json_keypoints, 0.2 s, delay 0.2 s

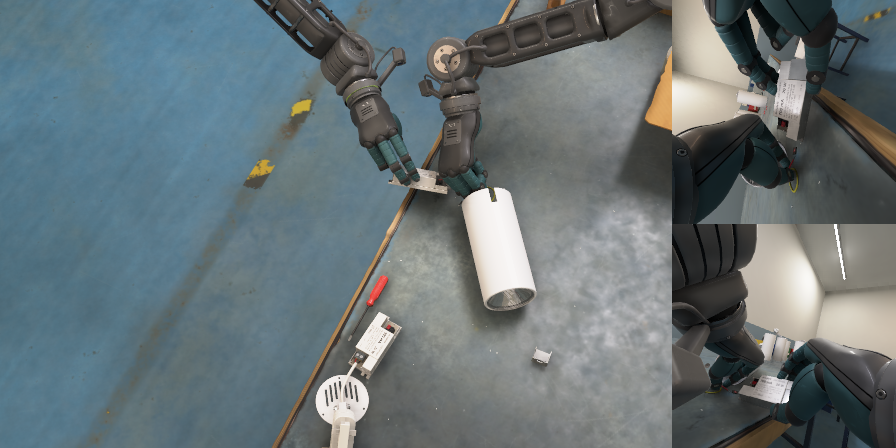R 479 166 43, 35 65 -67, 70 29 65, 34, tips 15 22 124, 23 71 125, 6 71 125, -10 43 56. L 460 283 16, 15 61 -78, -99 5 -15, 0, tips 15 -38 125, 16 -56 126, 6 -43 74, -10 -40 66. Base. Camera 1242 498 1352, -42 -27 -87, -42 90 -8
{"right": {"points": [437.4, 87.9, 123.7, 460.1, 158.3, 25.4, 498.1, 174.2, 60.5], "thumb": [14.9, 22.0, 124.2], "index": [23.4, 71.3, 125.5], "middle": [6.4, 70.9, 124.8], "ring": [-10.0, 43.4, 55.6]}, "left": {"points": [442.4, 208.9, 108.9, 450.0, 283.1, 14.3, 469.7, 282.1, 17.2], "thumb": [14.8, -37.6, 124.9], "index": [16.2, -56.1, 126.0], "middle": [6.2, -43.5, 74.0], "ring": [-10.1, -40.0, 65.8]}, "base": [0.0, 0.0, 0.000]}

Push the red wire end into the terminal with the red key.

{"right": {"points": [437.5, 87.9, 124.0, 465.5, 160.5, 30.7, 492.9, 172.0, 56.0], "thumb": [17.6, 50.9, 115.2], "index": [21.7, 55.8, 121.5], "middle": [5.8, 57.9, 120.1], "ring": [-9.9, 42.8, 55.8]}, "left": {"points": [442.5, 209.0, 108.7, 450.2, 283.1, 14.0, 469.9, 282.1, 17.0], "thumb": [15.8, -45.1, 122.9], "index": [17.4, -48.6, 123.9], "middle": [6.2, -43.5, 71.0], "ring": [-10.2, -40.0, 62.8]}, "base": [0.0, -0.1, 0.000]}
